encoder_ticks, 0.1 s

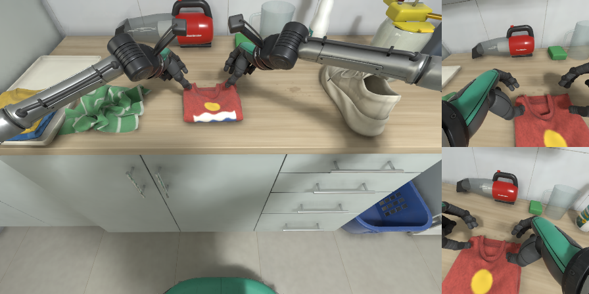R joints 92 36 -95 88 52 -39 85, 644 -23 945, 13 50 -86, 99 -7 10, 45, tips 14 17 125, 24 76 126, 6 77 126, -10 40 66, -22 39 60. L joints 67 41 -64 98 32 -58 89, 641 101 939, 27 -45 -85, -92 -37 -10, 44, tips 15 -18 124, 24 -76 125, 7 -77 125, -10 -40 66, -21 -39 60. Torso joints 248. Base. Head 0 46. Camera 131 0 1293, 60 0 -80, 0 -100 0
3089,2454,972,3054,2641,1607,3011,45,14,17,125,24,76,126,6,77,126,-10,40,66,-22,39,60,2805,2519,1316,3158,2416,1383,3061,44,15,-18,124,24,-76,125,7,-77,125,-10,-40,66,-21,-39,60,248,0,0,2048,2049,2570

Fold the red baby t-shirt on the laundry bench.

3081,2453,974,3059,2607,1607,3037,44,15,17,125,24,76,126,6,77,125,-10,40,66,-22,39,60,2802,2518,1315,3156,2413,1386,3061,44,15,-17,124,24,-76,125,7,-77,125,-10,-40,66,-21,-39,60,248,0,0,2048,2049,2570
